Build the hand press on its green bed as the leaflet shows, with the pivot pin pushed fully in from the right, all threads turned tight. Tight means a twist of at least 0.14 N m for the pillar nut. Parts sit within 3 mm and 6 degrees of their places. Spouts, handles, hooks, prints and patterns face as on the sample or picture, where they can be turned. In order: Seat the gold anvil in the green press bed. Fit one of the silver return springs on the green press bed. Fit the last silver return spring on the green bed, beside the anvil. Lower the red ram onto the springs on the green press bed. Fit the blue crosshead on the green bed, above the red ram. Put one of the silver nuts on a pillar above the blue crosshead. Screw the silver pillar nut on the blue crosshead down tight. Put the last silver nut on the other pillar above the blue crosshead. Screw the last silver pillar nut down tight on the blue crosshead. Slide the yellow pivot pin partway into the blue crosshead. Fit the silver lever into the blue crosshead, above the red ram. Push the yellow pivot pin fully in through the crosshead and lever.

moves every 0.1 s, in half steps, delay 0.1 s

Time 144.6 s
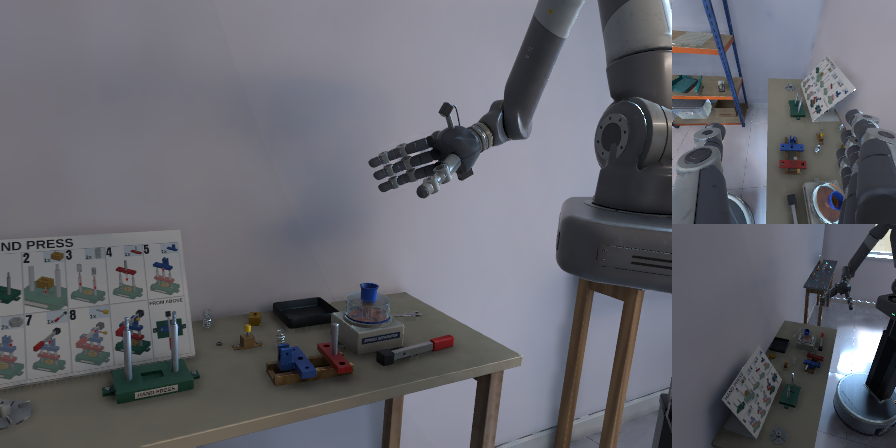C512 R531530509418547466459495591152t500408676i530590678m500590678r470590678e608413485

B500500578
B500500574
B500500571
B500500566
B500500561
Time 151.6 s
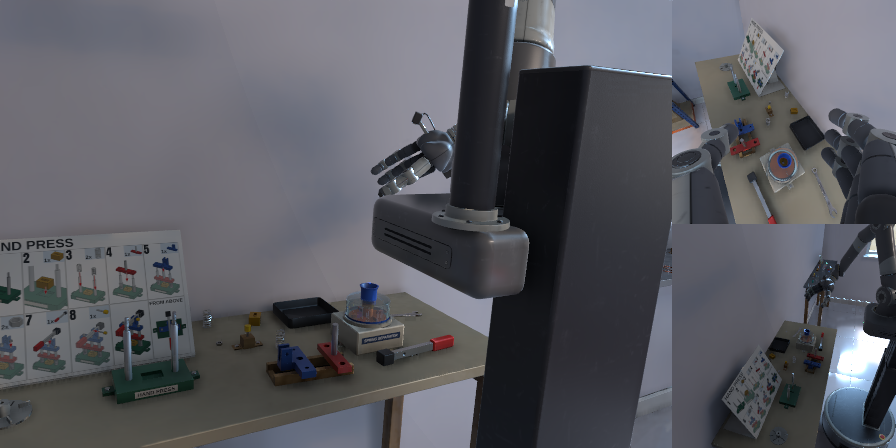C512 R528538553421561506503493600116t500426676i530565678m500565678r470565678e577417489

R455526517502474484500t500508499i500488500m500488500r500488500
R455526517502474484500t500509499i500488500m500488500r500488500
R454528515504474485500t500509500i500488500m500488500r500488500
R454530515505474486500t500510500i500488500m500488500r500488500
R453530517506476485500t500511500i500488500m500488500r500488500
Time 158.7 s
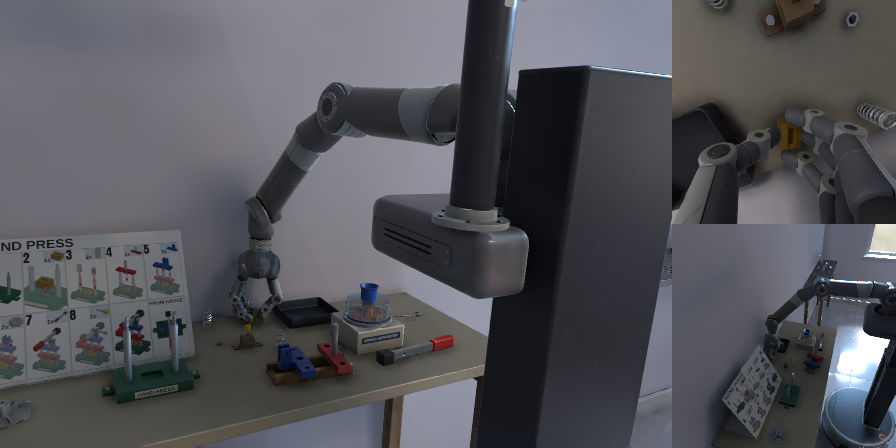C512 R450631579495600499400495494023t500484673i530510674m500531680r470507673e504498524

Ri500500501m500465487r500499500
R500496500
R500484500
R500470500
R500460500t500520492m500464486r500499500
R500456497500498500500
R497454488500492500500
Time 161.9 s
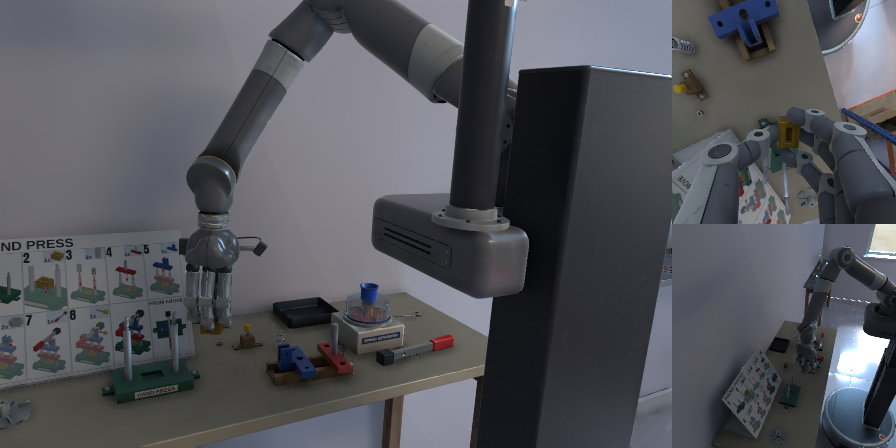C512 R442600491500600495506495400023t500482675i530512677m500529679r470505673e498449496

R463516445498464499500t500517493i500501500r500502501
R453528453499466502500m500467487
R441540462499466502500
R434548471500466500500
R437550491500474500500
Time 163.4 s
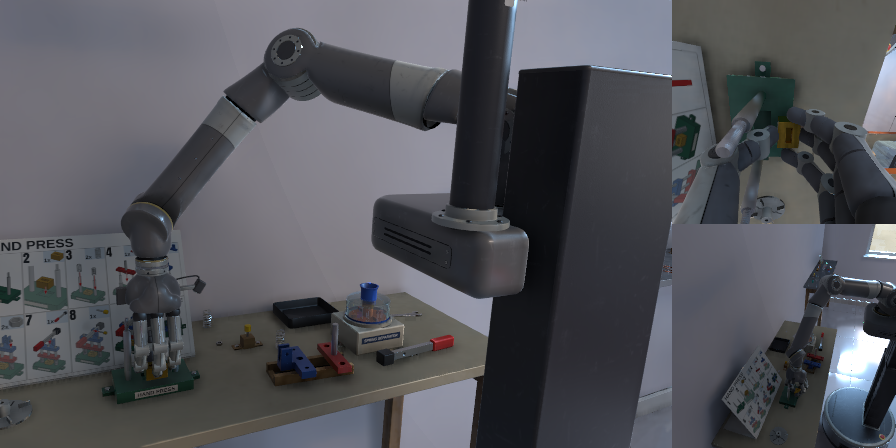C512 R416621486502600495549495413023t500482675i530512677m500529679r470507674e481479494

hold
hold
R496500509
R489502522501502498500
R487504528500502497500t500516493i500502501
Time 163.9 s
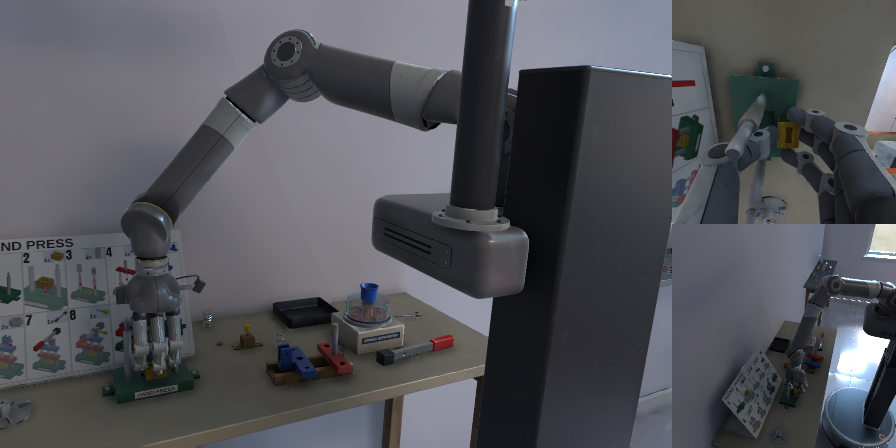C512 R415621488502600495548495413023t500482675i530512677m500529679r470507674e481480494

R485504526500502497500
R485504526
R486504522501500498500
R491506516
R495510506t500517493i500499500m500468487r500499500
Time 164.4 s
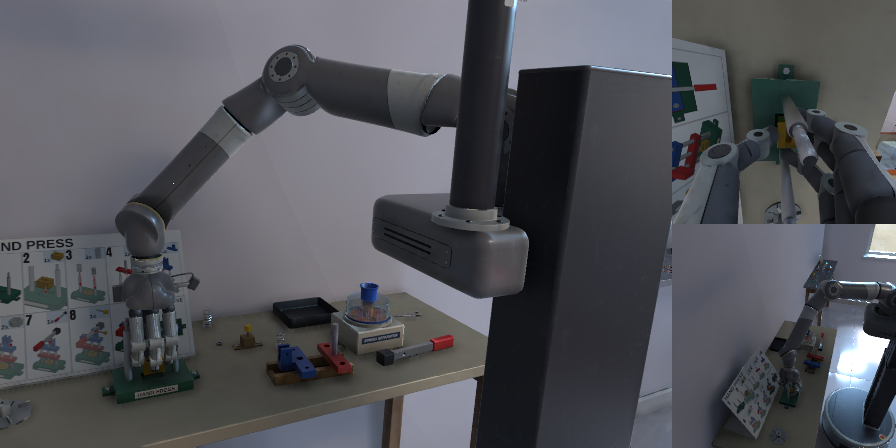C512 R411623495505600495547494412023t500482676i530514677m500528679r470508674e480487495

R498508503
hold
hold
R498504503501500498500
R496508502
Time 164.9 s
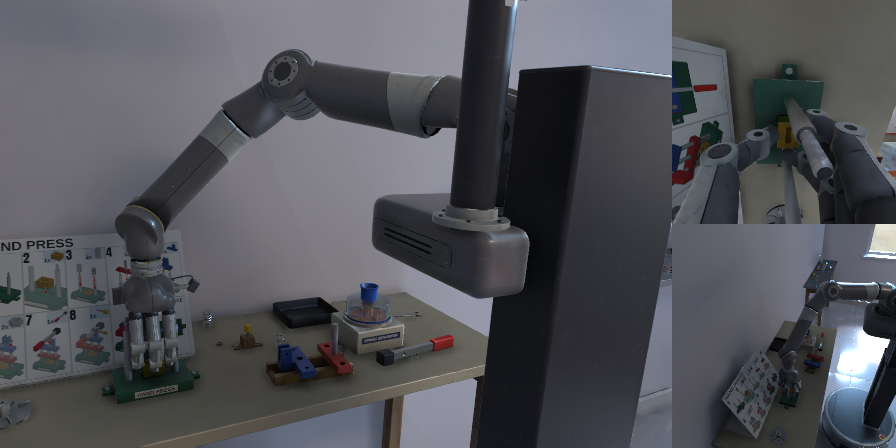C512 R411625495505600496547494412023t500482676i530514678m500528679r470508674e480488495

R497510500
R497510500
R497512500
R497512500
R497512500
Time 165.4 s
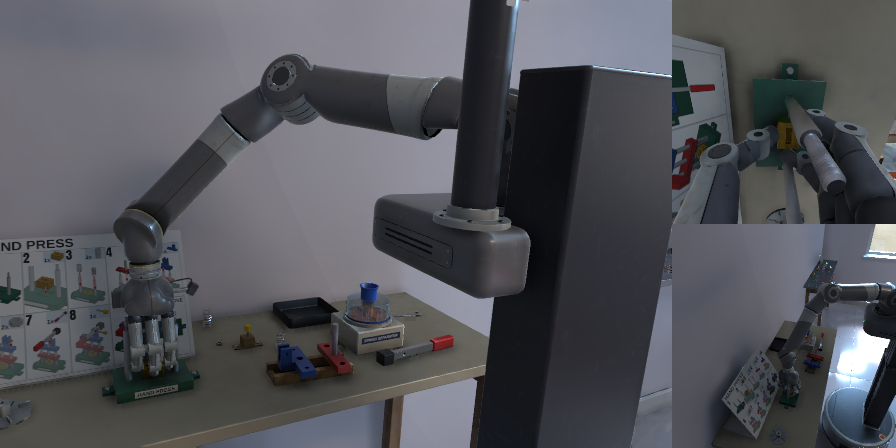C512 R411626495505600496547494412023t500482675i530514678m500529679r470506673e479490495

Ri500499499r500502500
hold
hold
R499508502t500518493i500498499m500467486r500501501
R499498502t500520492i500497499m500466486r500500502
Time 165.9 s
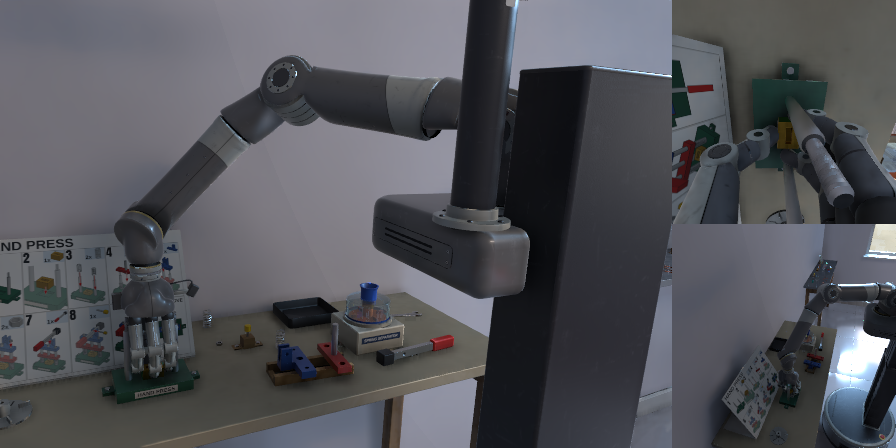C512 R411627495505600495547493412023t500482675i530514677m500529679r470507672e479491495

Rt500521491i500496499m500465485r500500501
R498498503r500499501
R496498502t500520492
R495498504t500519492i500497499m500467487r500500501
R494498501
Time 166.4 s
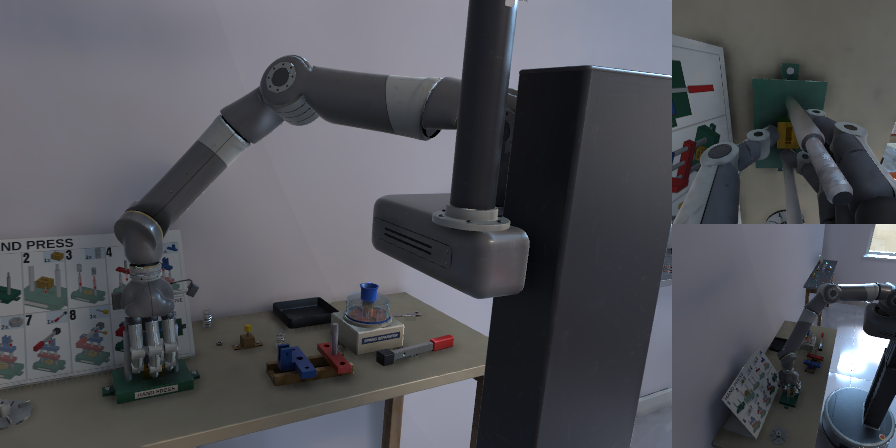C512 R411627495505600496547493412023t500482676i530514677m500528679r470506673e479490495

Rt500518493i500498499m500470489r500501501
R497498498t500517493m500469488
R498500496
R500500497t500516494r500502501
R501498498
R502498501i500499500r500503501
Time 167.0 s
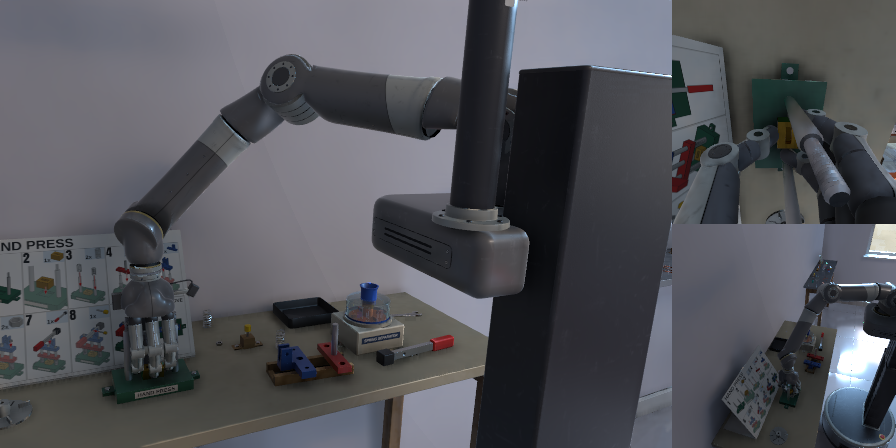C512 R411627495505600496547494412024t500481676i530513677m500528679r470506674e479490495

R502500504
R498500506m500470489
R496500505t500516494i500499500
R494500505m500471490
R492500504
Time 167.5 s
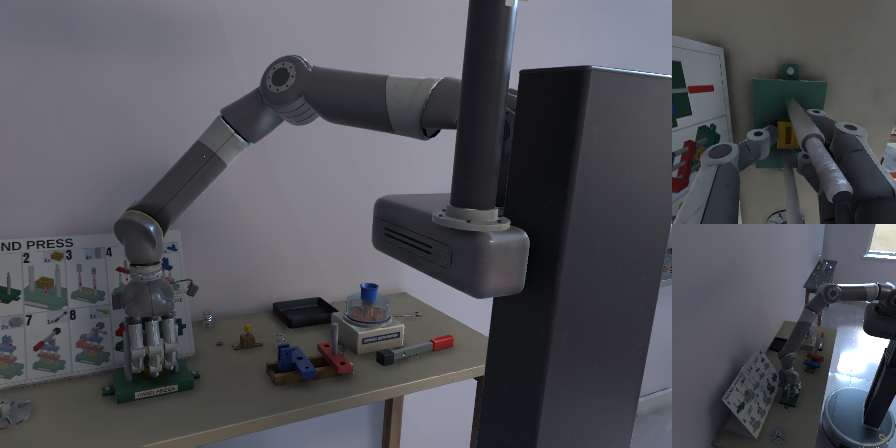C512 R411627495506600496547493412024t500481676i530514678m500528679r470507674e479490495

R493500500t500515494m500473490r500502501
R492500497t500514494m500474491
R496500495i500499499m500473490
R499498492m500471490r500503502
R502498494
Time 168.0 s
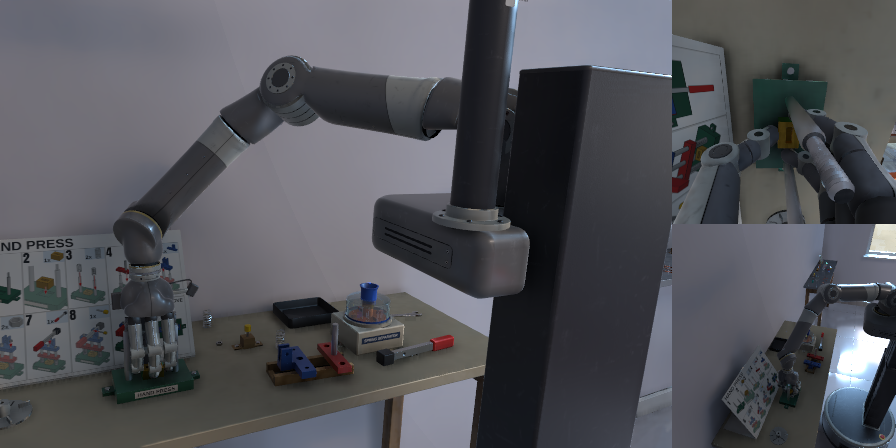C512 R411627495506600496547494412024t500482676i530514677m500529679r470507674e479490495

R504500498m500471489
R500500500
R496500502
hold
hold
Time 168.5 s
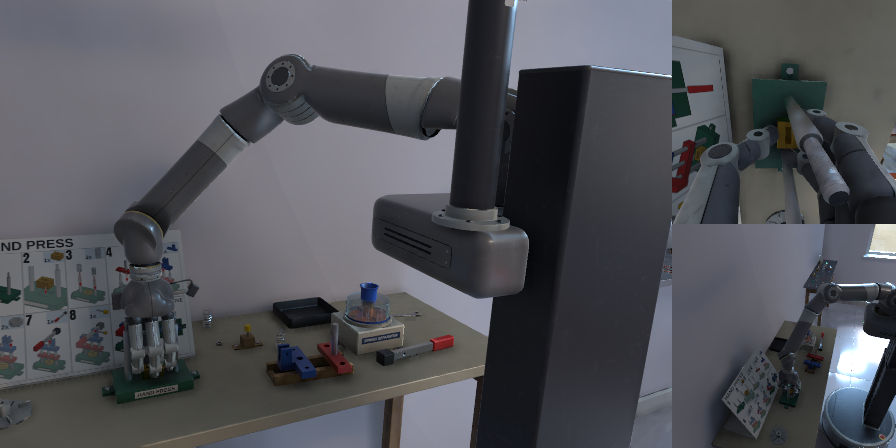C512 R411627495506600496547494412024t500481676i530514677m500528679r470507674e479490495

R497502500
R497504500
R497504500
R497506500
hold
Rt500516494m500470489r500501501
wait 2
Rt500508497m500484495r500501500
Rt500500499i500499500m500499500r500501500
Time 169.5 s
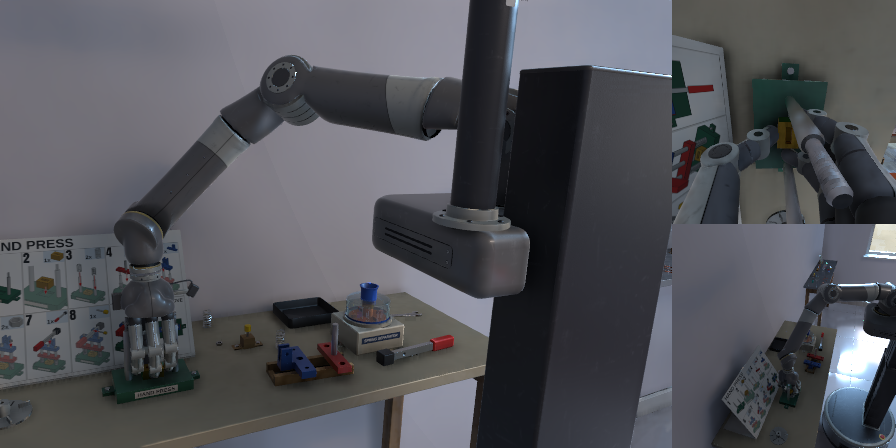C512 R411627495505600496547494412024t500482676i530514677m500529679r470508674e479491495

R497506500t500498500i500502500m500501500r500502500
Rt500497500i500503500m500502500r500503501
Rt500495501i500505500m500502499r500505501
Rt500489501i500510501m500505499r500514503
Rt500483500i500515500m500508498r500520503
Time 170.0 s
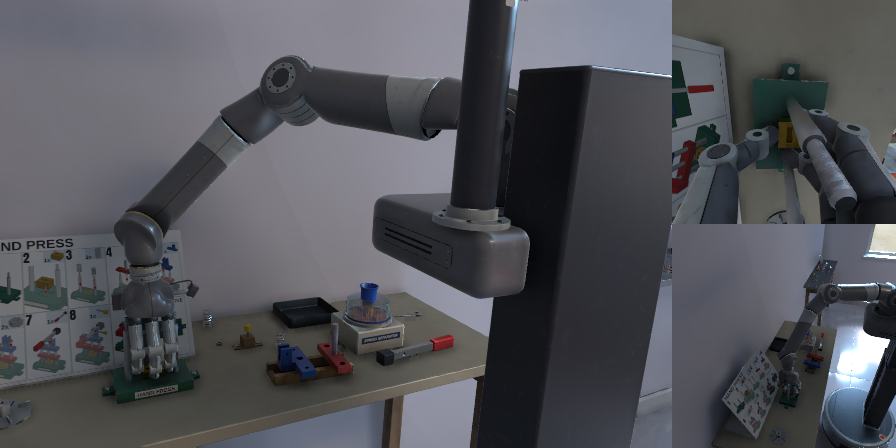C512 R411627495505600496547494412028t500481675i530517677m500533680r470509674e479491495

Rt500481501i500511501r500525504
Rt500482500i500507500m500501499r500518502
Rt500486501m500496500r500506501
R502506504t500489501m500493500r500499500
Rt500493501m500493500
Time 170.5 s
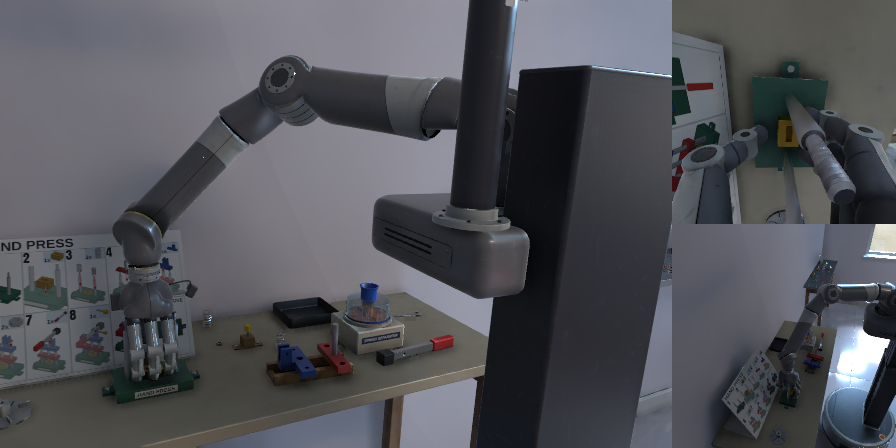C512 R410627495505600496547494412050t500464675i530530678m500537678r470534678e479491494

Rt500495502
Rt500496502r500499500
Rt500497502
Rt500498502m500498500
Rt500499502
Rt500500502
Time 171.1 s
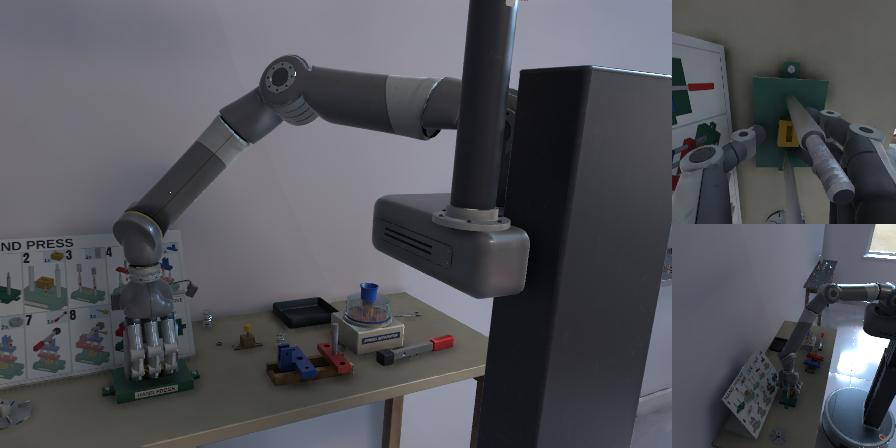C512 R410627495505600497547495412046t500463675i530531678m500532678r470531678e479490494

Rt500500502m500497500
R503498500
R504484498t500500501m500496499
R506468492t500502500
R511460481t500503499
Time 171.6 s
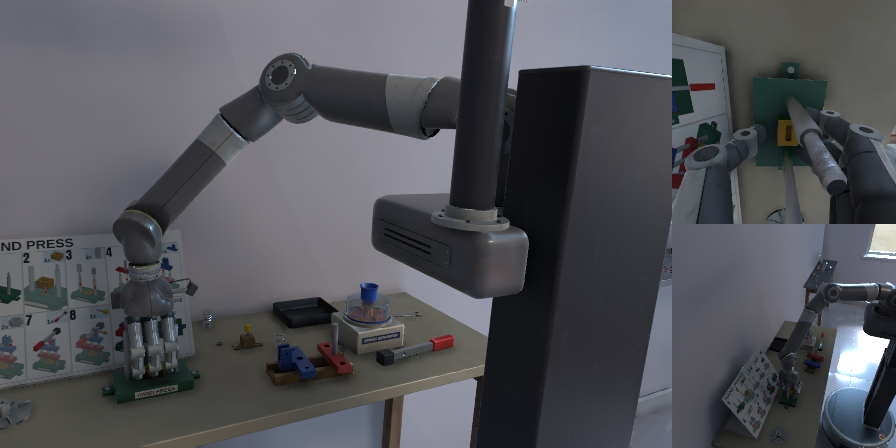C512 R411626495505600496547494412044t500464677i530531678m500531678r470531678e479489495

R517462470m500501500
R524470458
R528476451t500502499
R530478450
R526480455
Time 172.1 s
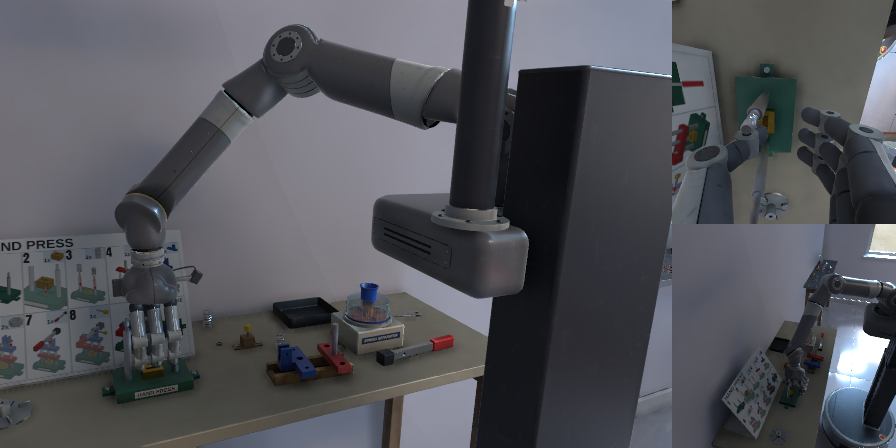C512 R416617486505600496547494412040t500466676i530531678m500530678r470531678e481477492

R519484464
R512490477
hold
hold
R500500503
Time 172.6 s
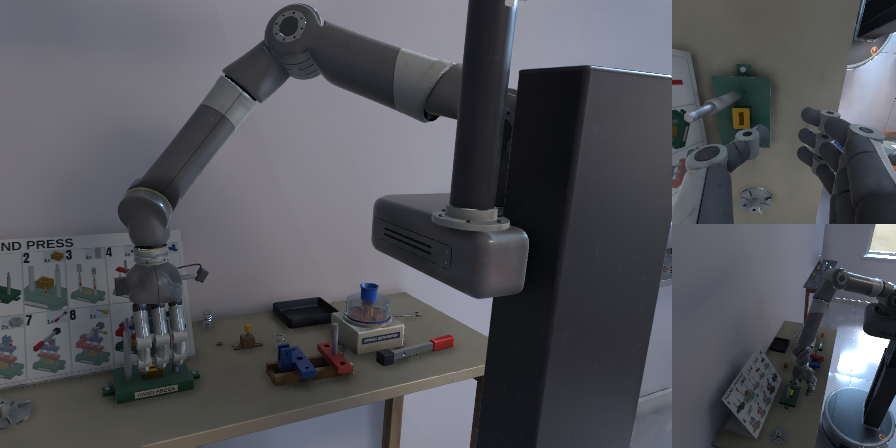C512 R420613477505600496547494412039t500467676i530531678m500530678r470531678e482470489

hold
hold
Rt500499500m500501500
Rt500491503i500514504m500509503r500514504
Rt500472506i500543503m500528505r500543503
Rt500453503i500568495m500542503r500568495
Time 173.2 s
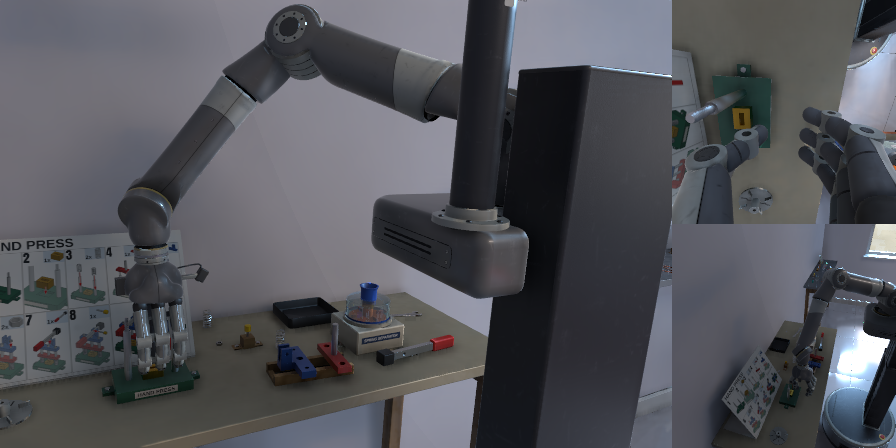C512 R420613478506600496547494412047t500464677i530537680m500534679r470537680e482470490

Rt500449498i500570483m500550498r500570483
Rt500462495i500548481m500537495r500548481
Rt500480495i500523487r500522488
Rt500490496i500515489r500515488
Ri500511492r500511491
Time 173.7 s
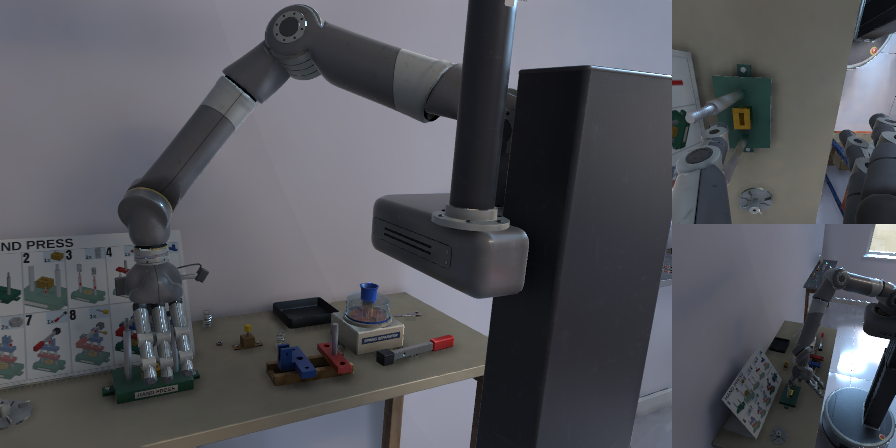C512 R420613478506600496547494412152t500411678i530615665m500589679r470615665e482470490

R500496500t500501499i500509493m500496500
R498484503501506498500t500511500m500488500
R497468508500514497500t500512500i500501499
R494452511501524496500t500510499m500490499
R494440515499530494500t500508499m500490499
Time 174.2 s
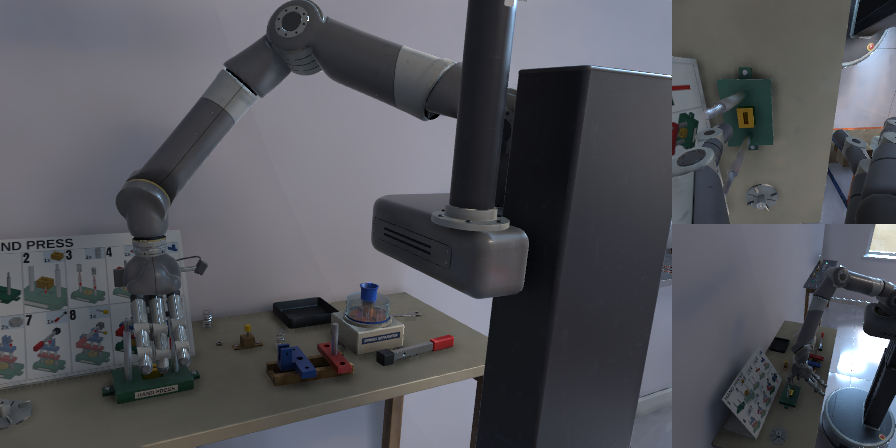C512 R420608479507600496540493409136t500419677i530625657m500579679r470624657e482468489

R493436517499532494500t500507500m500489500
R496438519500534493500t500506500m500488500
R499440519500536493500t500507500m500487500
R501446518499536492500t500507499m500488500
R503452520498536493500t500508499m500488500
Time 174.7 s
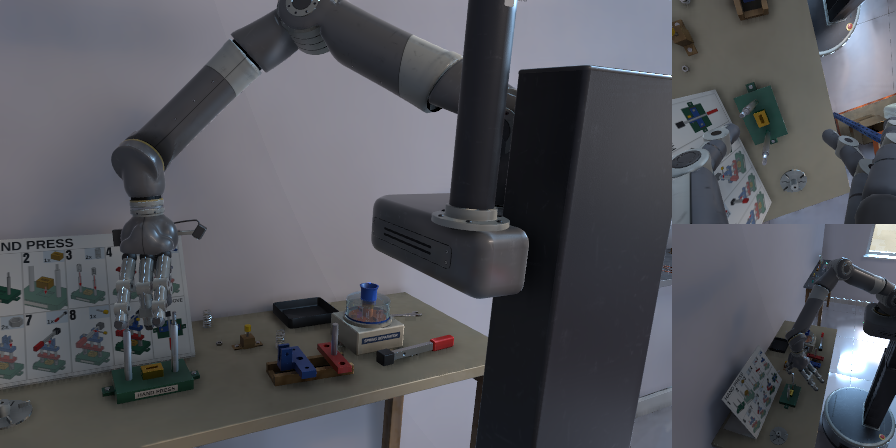C512 R419591484510599493508492401110t500428676i530625657m500562678r470624657e487459489

R505458521499536494500t500508499m500488500
R509464522498536493500t500508500m500488500
R512470521498536493500t500509500m500488500
R513478522498536493500t500510500m500488500
R516482522498536493500t500510500m500488500e510488503
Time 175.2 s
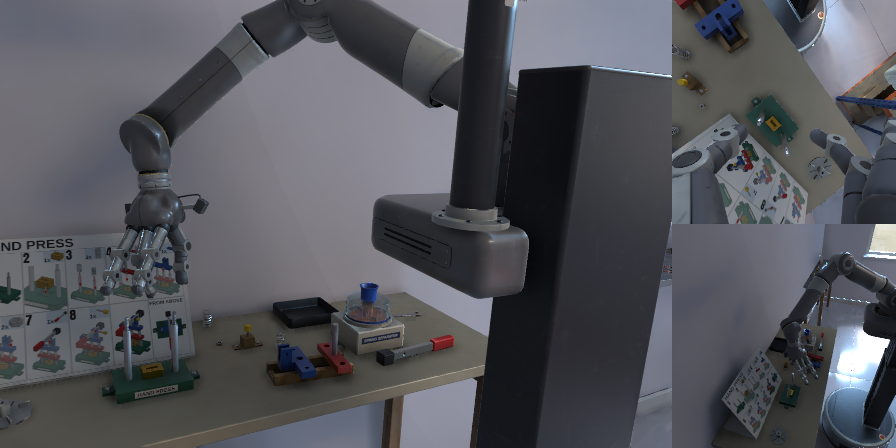C512 R421581489513598487473491404082t500439676i530625657m500544678r470624657e491454490

R518488523496536495500t500510500m500488500
R521494523496536495500t500511500m500490500
R525500523495536494500t500512500m500495500
R525504523495536494500t500512500m500497500
R525506523496536495500t500512500
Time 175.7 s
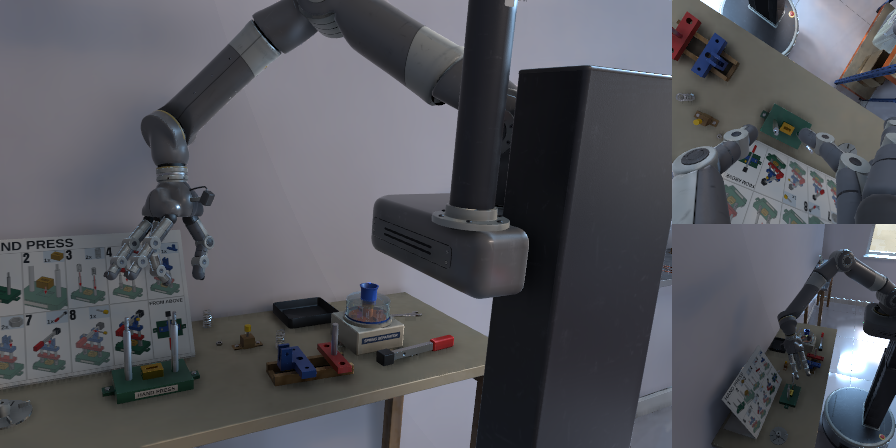C512 R427579496512597478438490422051t500456676i530625657m500530678r470624657e495451494

R526508522495534496500t500512500
R525508523495534496500t500502500i500499500m500494499
R524508525495536496500t500511497i500495504m500480494r500495504
R525510523495536496500t500502500i500501500m500499500r500501500
R523512522494536498500t500511498i500498502m500490497r500497503
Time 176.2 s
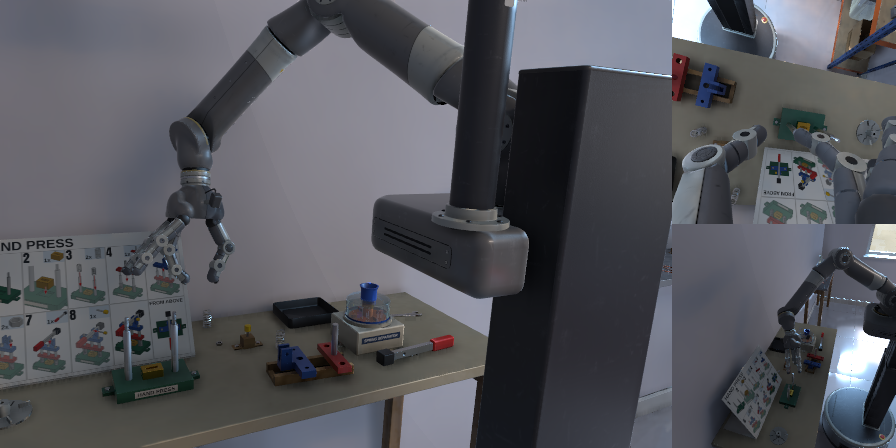C512 R433581502507595471417490446030t500467675i530622659m500519675r470623658e499451498

R522510524494536498500t500501501i500503498m500511503r500503498
R522512524494536498500r500501499
R521512523493536500500
R521512523493536500500
R521512523493536500500
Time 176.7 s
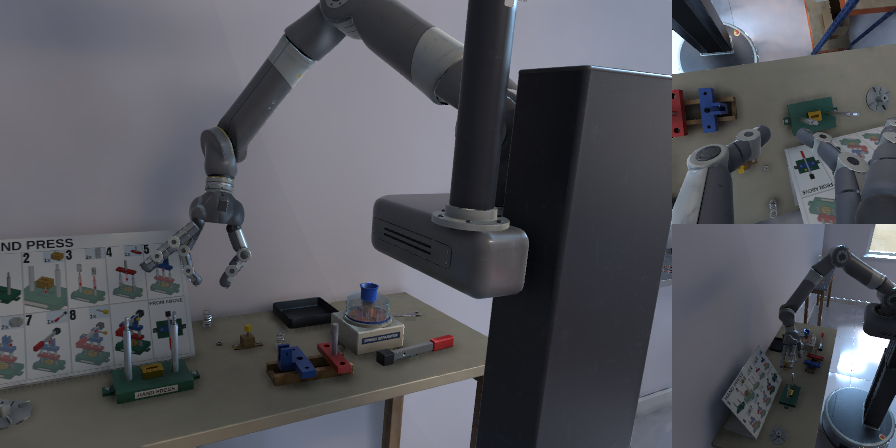C512 R439585508497593465403489478035t500470675i530625657m500528678r470624657e504450504

R521514523494536501500
R519516521494536501500
R519514521494536501500
R516514522493536502500
R516514522493536502500
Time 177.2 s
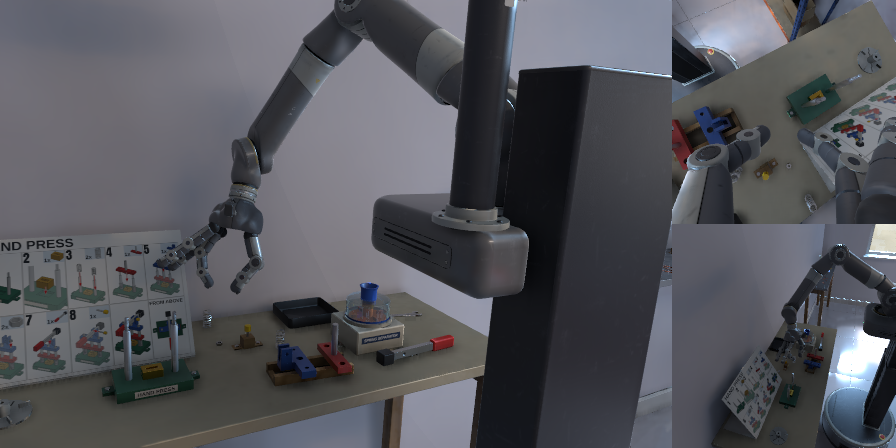C512 R444589514484591462402489514036t500469676i530625657m500529678r470624657e511450510

R515516521493536502500
R512516521493536502500
R511514523493536502500e519504514
R509514524495536504500e519504514
R505514524495536504500e525506521
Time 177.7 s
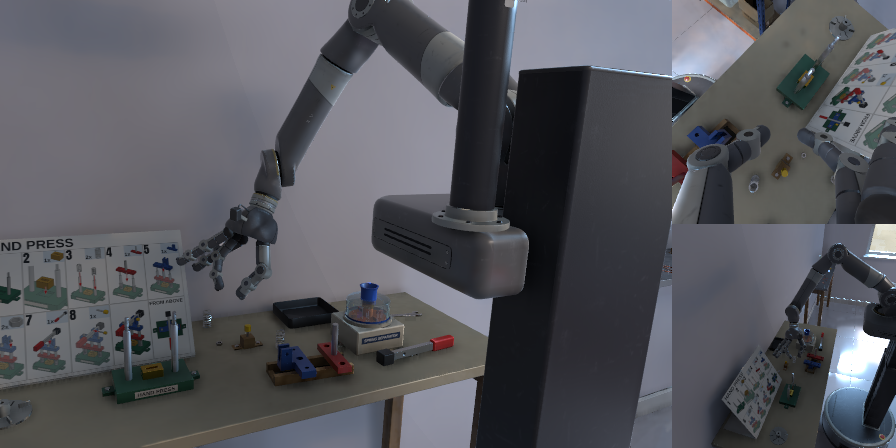C512 R447593520469588465413489548036t500469676i530625657m500529678r470624657e517451515

R505514524495536504500e528508523
R501512526496536505500e529508521
R499512524496536505500e531510523
R497512525496536505500
R495514526496536505500
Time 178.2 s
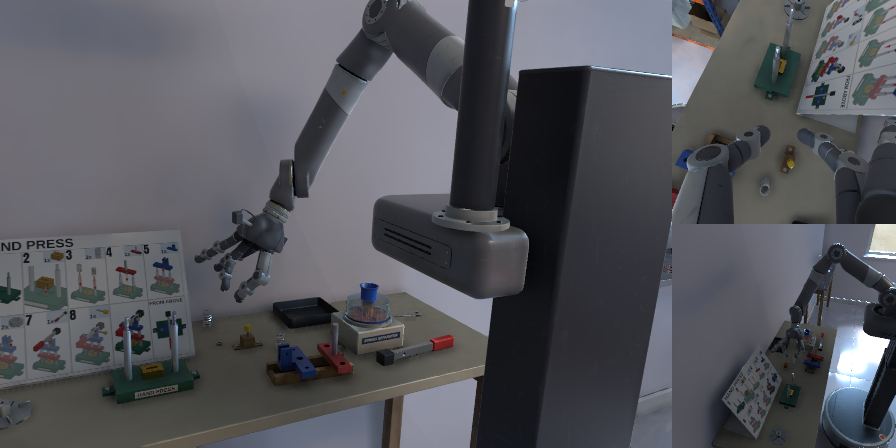C512 R447596527455586474435489575036t500469676i530625657m500529678r470624657e524454521

R491512526498536506500
R488512526498536506500
R487510528498536506500
R485512526497536508500
R483510527500536507500
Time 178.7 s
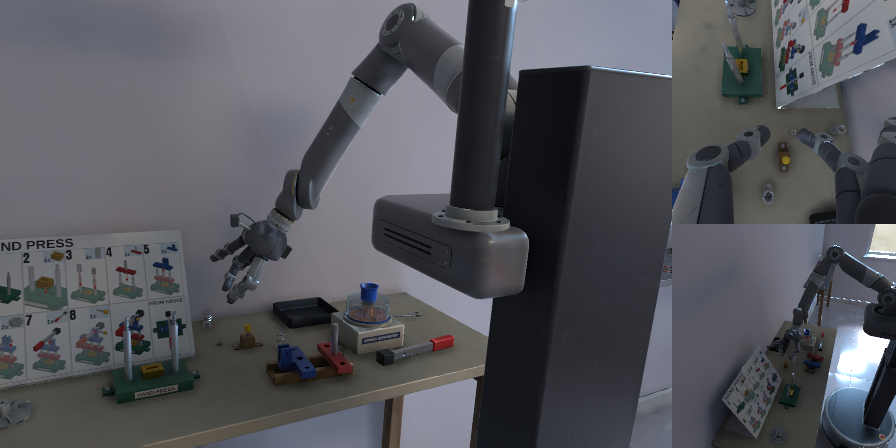C512 R443600535445583489465489593036t500469676i530625657m500529678r470624657e534460528

R481510529500536507500
R481510529500536507500
R480510530500536507500
R479510532501536508500
R477512531501536508500
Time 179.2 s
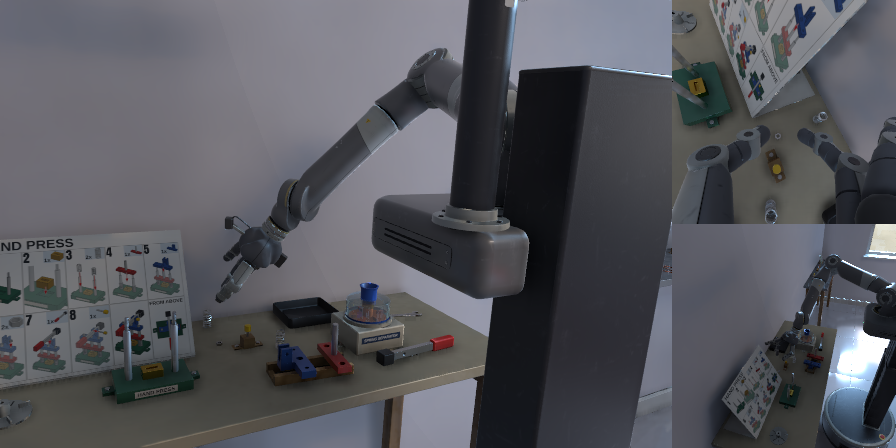C512 R438603544440579509500489599036t500469676i530625657m500529678r470624657e551478540

R477512531501538508500
R478512533501538508500
R476512532502536507500
R476512532502536507500e490572500
R475512531504536508500e482570497
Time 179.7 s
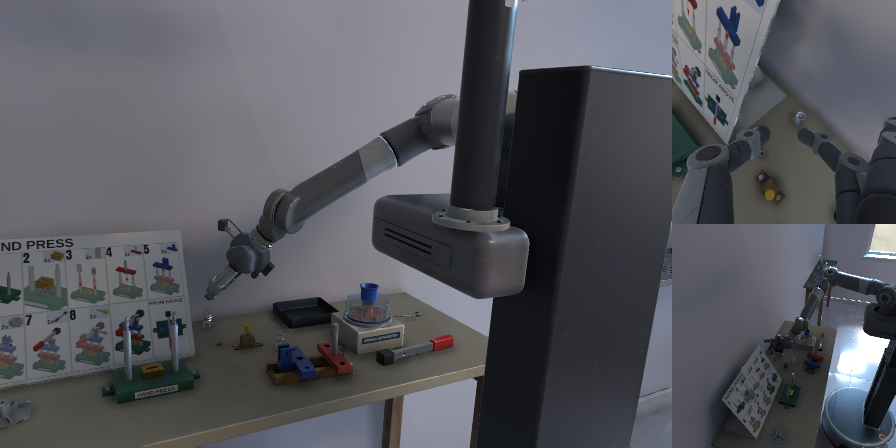C512 R432606553442575530535490593036t500469676i530625657m500529678r470624657e557501543

R477512531504534505500e479560495
R484508518502520504500e484536495
hold
hold
R501500498503500500500
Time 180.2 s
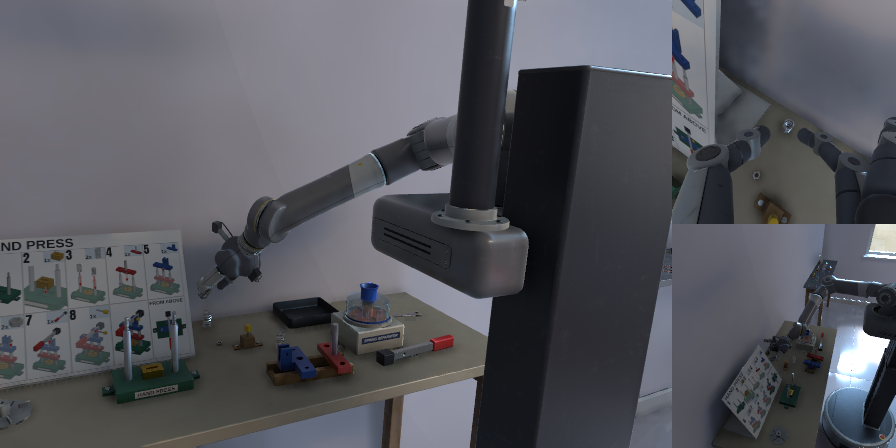C512 R428608559446573542553490584036t500469676i530625657m500529678r470624657e553513543

hold
R498500499500500500500
R498500503500502500500
R489504514500516503500
R480512527502528504500
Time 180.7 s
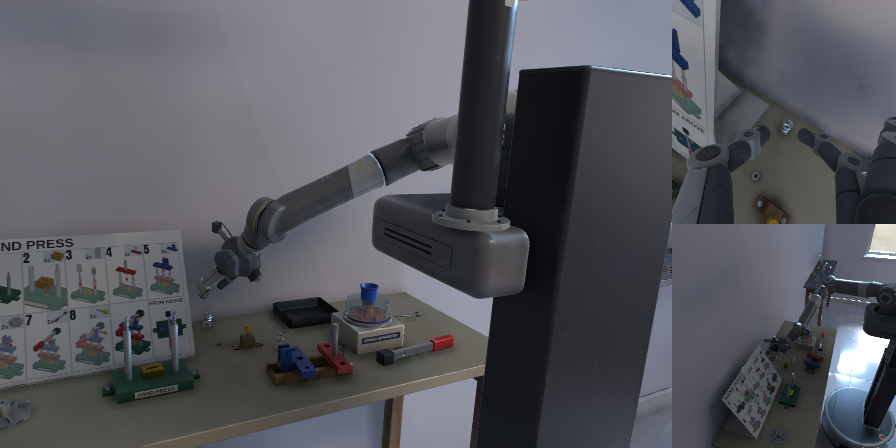C512 R428608559447572544555490583036t500469676i530625657m500529678r470624657e552513543

R473526533502528504500
R476534532502522504500
R484536525503512502500e472540487
R489530514502504501500e484528491
R494518505e489516494
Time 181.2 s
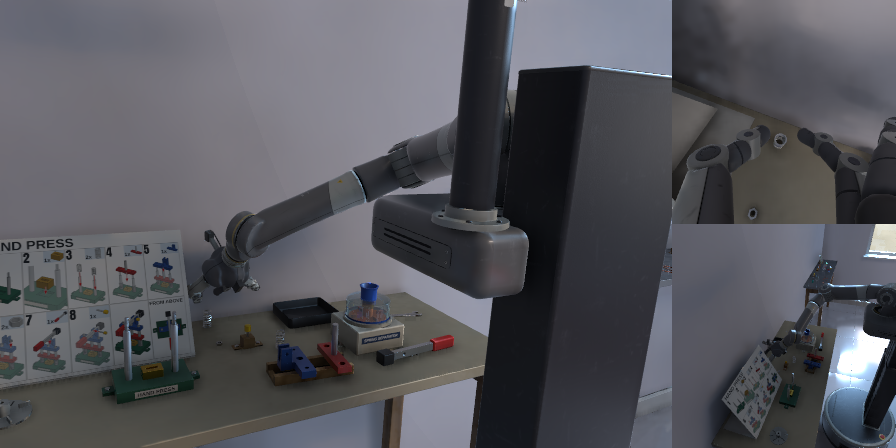C512 R422616567454570555570490571036t500469676i530625657m500529678r470624657e543523539

hold
hold
R500500500
R500500500
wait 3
R502500501
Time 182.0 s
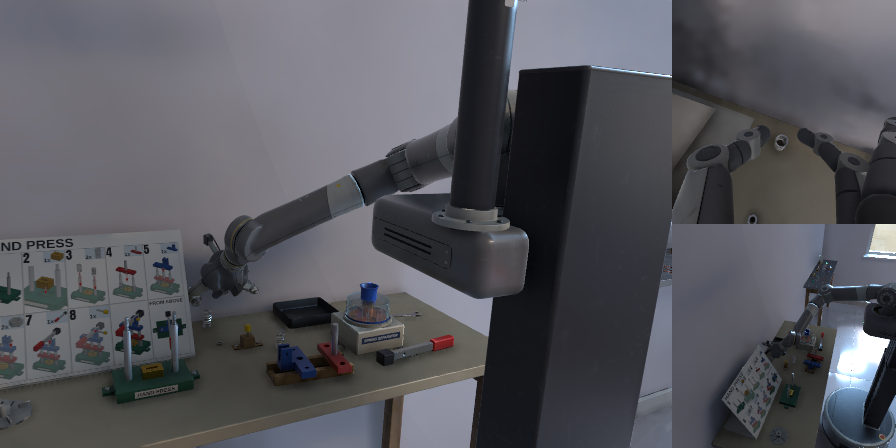C512 R422618568454570555570491571036t500469676i530625657m500529678r470624657e542525539

hold
R502500501
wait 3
R502512501
R503524502500502500500
R502530501
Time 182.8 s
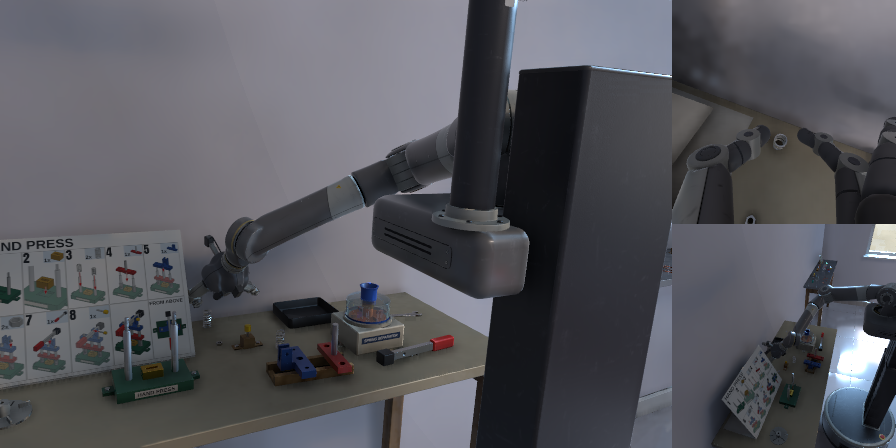C512 R422620568454570555570491571036t500469676i530625657m500529678r470624657e542526539

R500530500
R501528498
R500522500
R501518498
R501516498e501514496
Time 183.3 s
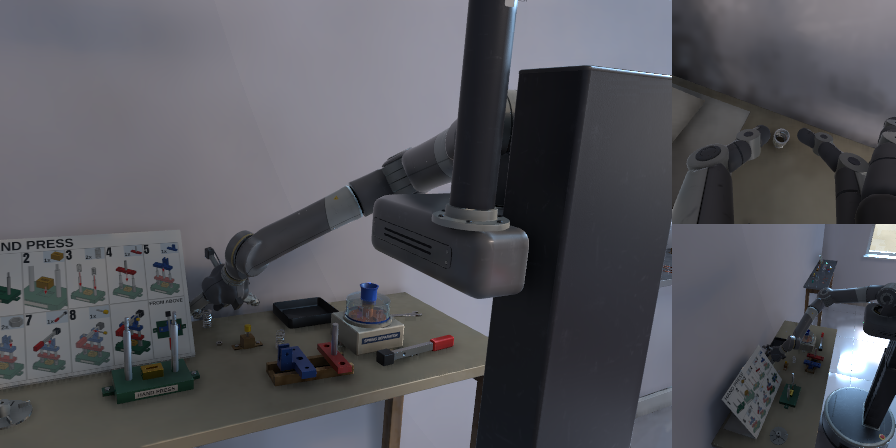C512 R422627568455570555571491570036t500469676i530625657m500529678r470624657e540530537

Re502512497
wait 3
R500500500
hold
R498500499
hold
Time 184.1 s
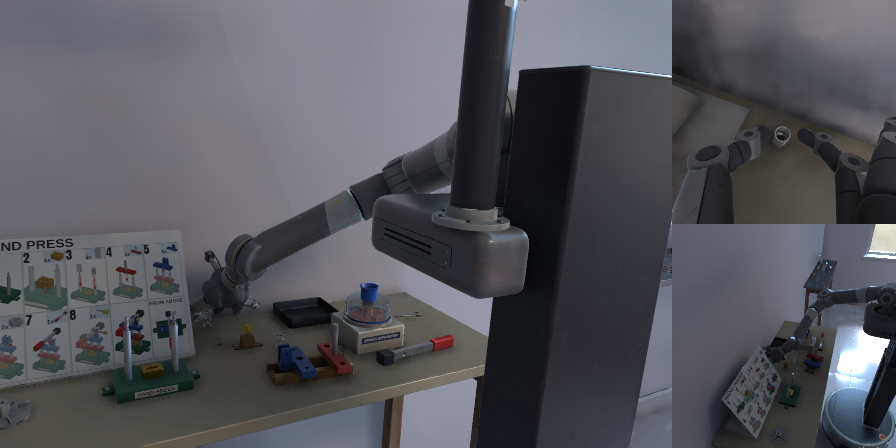C512 R422628568455570555571491570036t500469676i530625657m500529678r470624657e540532536

hold
hold
Rt500508500m500492500
Rt500511500m500488500
Rt500511500
Rt500507498i500498501m500489496r500498502
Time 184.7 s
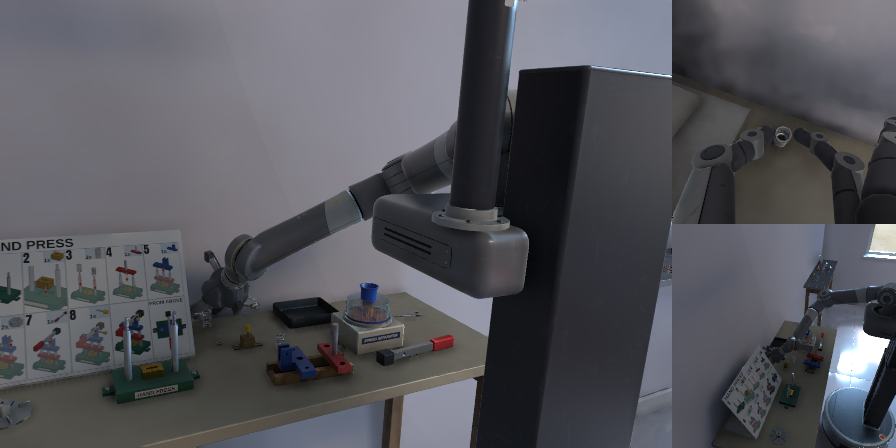C512 R422628568455570555571491570022t500476676i530625657m500521678r470624657e540532536

Rt500516494i500495504m500475489r500493506
Rt500525488i500492507m500462479
Ri500492506m500464481r500492506
Rt500526488i500492506r500492506
Rt500525489i500492506r500492506
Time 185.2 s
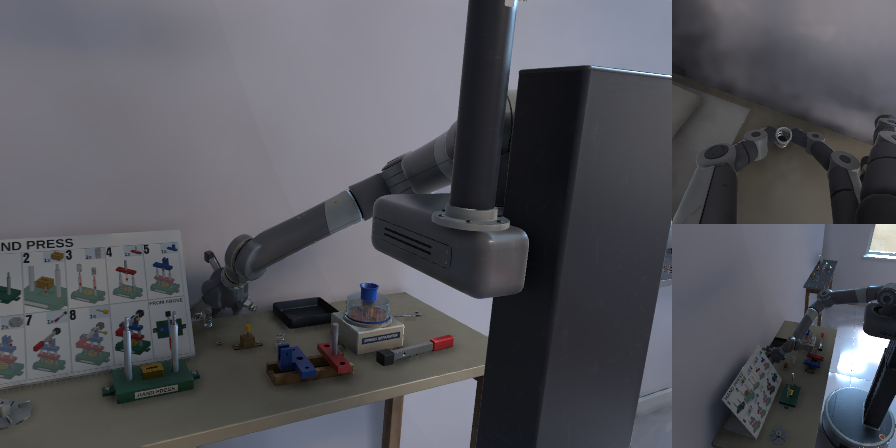C512 R422628568455570555571491570014t500479675i530616664m500517677r470617663e540532536

Ri500492505r500492505
Rt500524489i500492505r500492505
Ri500492505m500465482r500492505
R500498500i500492505r500492505
Ri500492505r500492505
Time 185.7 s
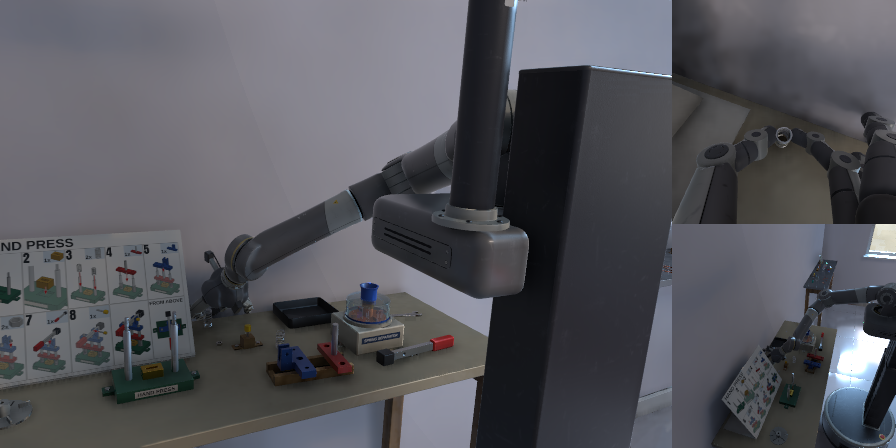C512 R422628568455570555571491570014t500479675i530605671m500517677r470605671e540532536

R500492500
R500478500
R500466500
R502460501
R503456492
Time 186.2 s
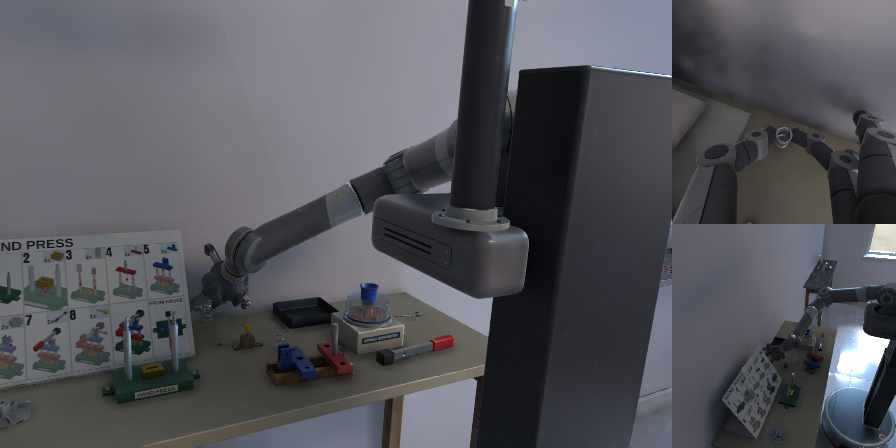C512 R422623568455570555571491570014t500479675i530598676m500517677r470598675e541529537

R509450484500502500500e513476510
R517446463500508500500e517482507
R525446439500512500500i500501499m500466483e509490504
R523448422500516500500e497496500
R513450415501518498500e478498496
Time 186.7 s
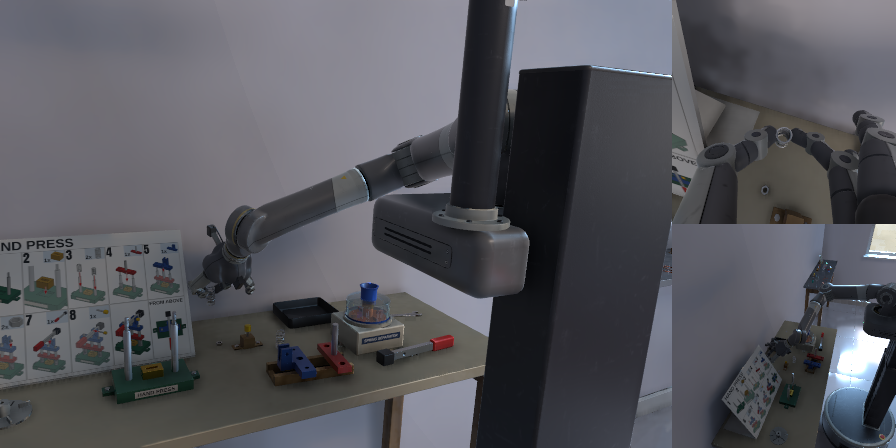C512 R427609558458570558575491566014t500480675i530598675m500517677r470598675e545523540

R498450412501520498500i500498500e453498490
R482454410498522499500e430504480
R468456412498524499500t500523490i500497501e411504472
R461460411501524498500e400504463
R457464411501522498500i500498501m500467483e395504454
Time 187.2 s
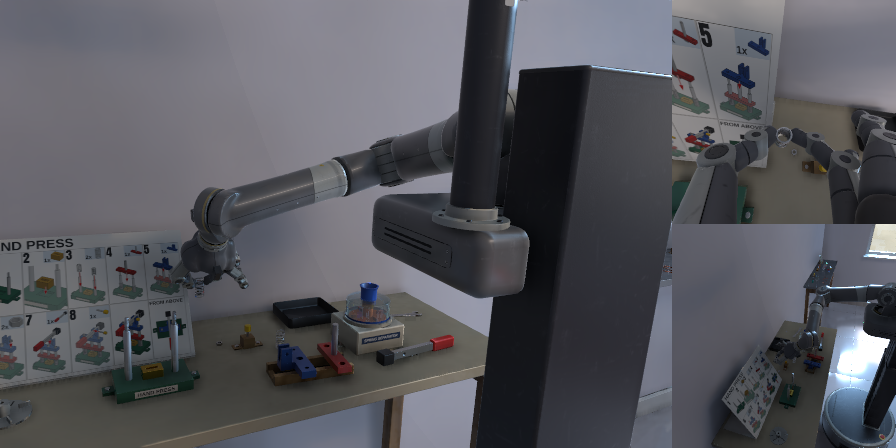C512 R424595534470570564586491550014t500480675i530596675m500517677r470598675e532523536

R455466409501522498500e393498446
R453468408500524500500e392490437
R452472407500524500500e392480430
R453476408500524500500e397474424
R459478407500524500500e403472416
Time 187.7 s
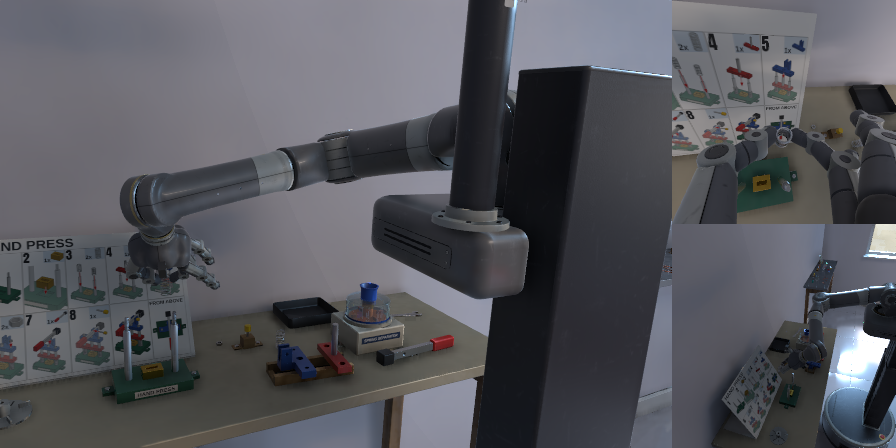C512 R412587509485570569595491530014t500480675i530595676m500517677r470598675e503521521

R463478405500522500500e411464412
R466482405500522500500e419460408
R474490421500520500500e431456412
R480502450500516500500e454468431
R487512483500510500500e481496466
